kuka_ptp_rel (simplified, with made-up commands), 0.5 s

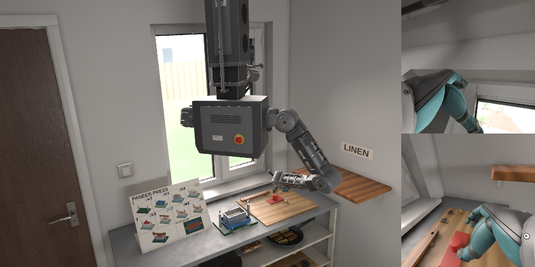R joints -5 38 -50 105 -29 -53 126, 405 -159 104, 34 42 -84, 77 -64 0, 63, tips 15 8 124, 24 86 126, 6 85 125, -10 40 66. L joints 72 -1 -44 112 -75 -90 53, 463 116 971, 85 52 13, 36 -36 -86, 96, tips 15 12 123, 21 -106 124, 4 -106 125, -13 -107 122. Torso joints 630. Base. Camera -1213 -425 982, 86 42 -28, 42 -90 -7

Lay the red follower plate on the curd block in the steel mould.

R: PTP_REL {A1 0.07, A2 -0.75, A3 0.15, A4 -1.69, A5 -0.73, A6 1.02, A7 0.62}
R: GRIP(60.8)
R: SET_thumb({thumb_x 0.0, thumb_y 2.2, thumb_z 0.0})
R: SET_index({index_x 0.0, index_y -2.3, index_z 0.0})
R: SET_middle({middle_x 0.0, middle_y -2.6, middle_z 0.0})
L: PTP_REL {A1 0.03, A2 -0.01, A3 0.01, A4 -0.07, A5 0.00, A6 0.02, A7 0.05}
